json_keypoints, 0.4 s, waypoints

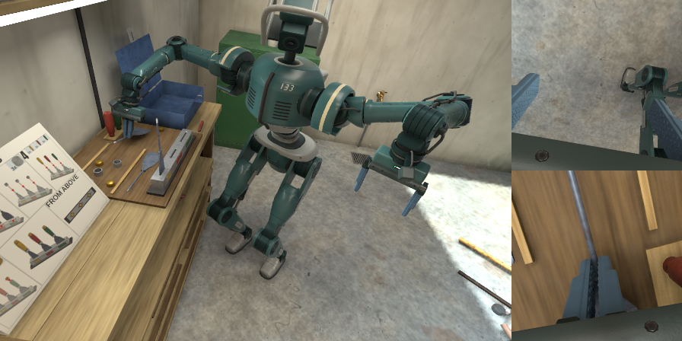R 391 -462 821, 27 5 -96, 46 -88 8, 6. L 310 471 1044, 0 0 -100, 0 -100 0, 110. Base. Camera 937 474 1481, -68 -40 -61, -59 80 13
{"right": {"points": [359.1, -468.2, 936.8, 385.5, -450.3, 820.4, 397.3, -472.9, 822.5]}, "left": {"points": [310.2, 470.7, 1163.6, 310.2, 405.6, 1043.6, 310.2, 535.6, 1043.6]}, "base": [0.0, 0.0, 0.000]}

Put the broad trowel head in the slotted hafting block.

{"right": {"points": [285.9, -508.3, 964.8, 355.3, -468.2, 874.8, 364.3, -486.3, 876.0]}, "left": {"points": [310.0, 470.8, 1163.5, 310.1, 405.7, 1043.5, 310.2, 535.7, 1043.4]}, "base": [-0.1, 0.0, 0.000]}
